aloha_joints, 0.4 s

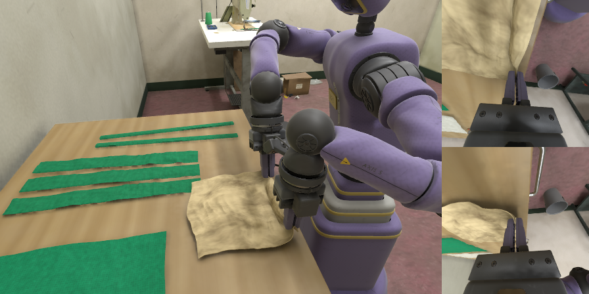R joints 120 -19 -107 74 -62 56 -16, 311 212 34, -5 31 -95, -98 -19 -1, 2. L joints -11 74 38 119 84 -108 -59, 284 352 35, 2 -1 -100, -98 -19 -2, 3. Torso joints 180. Camera 387 685 401, 4 -84 -54, -100 -3 -3
[-0.186, 1.294, 0.663, 2.075, 1.460, -1.887, -1.035, 0.04, 2.094, -0.335, -1.871, 1.291, -1.083, 0.969, -0.279, 0.04, 0.180]

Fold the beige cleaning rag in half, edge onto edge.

[-0.356, 1.231, 0.851, 2.251, 1.538, -1.912, -0.921, 0.08, 2.177, -0.234, -1.879, 1.559, -1.107, 0.900, -0.133, 0.07, 0.179]
